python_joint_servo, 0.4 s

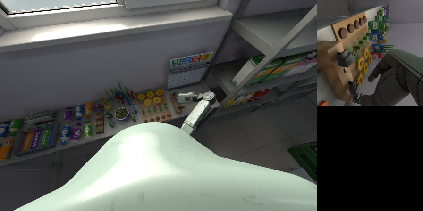R joints 48 21 82 61 -105 -146, 577 -247 945, 76 9 -64, -12 99 0, 21, tips 19 28 149, 20 84 150, 8 52 89, -13 49 80. Torso joints 716. Base. Camera 96 -9 1679, 50 -7 -87, -14 -99 0
arm.servo_j([0.839, 0.371, 1.432, 1.069, -1.831, -2.551])
arm.gripper.move(0.021)
arm.move_thumb(0.019, 0.028, 0.149)
arm.move_index(0.020, 0.084, 0.150)
arm.move_middle(0.008, 0.052, 0.089)
arm.move_ring(-0.013, 0.049, 0.080)
torso.move(0.716)
base.move(0.000, 0.000, 0.000)

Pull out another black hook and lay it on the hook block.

arm.servo_j([0.821, 0.391, 1.326, 1.051, -1.785, -2.626])
arm.move_ring(-0.013, 0.049, 0.079)
